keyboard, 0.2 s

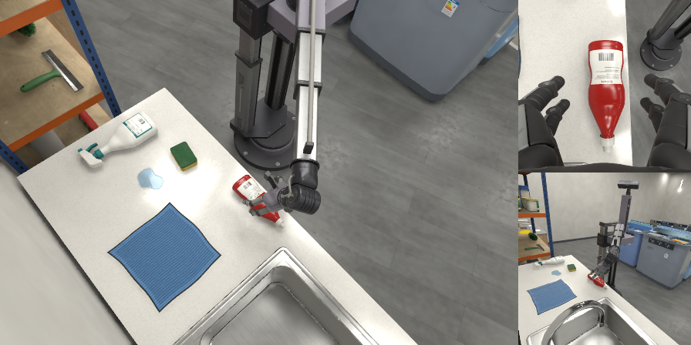R 98 1132 492, -37 84 40, 73 0 68, 104, tips 18 -60 147, 18 60 147, -18 60 147, -18 -60 147. Camera 1235, 7 89 45, 100 -8 0

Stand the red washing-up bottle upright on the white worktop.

> a12 w15
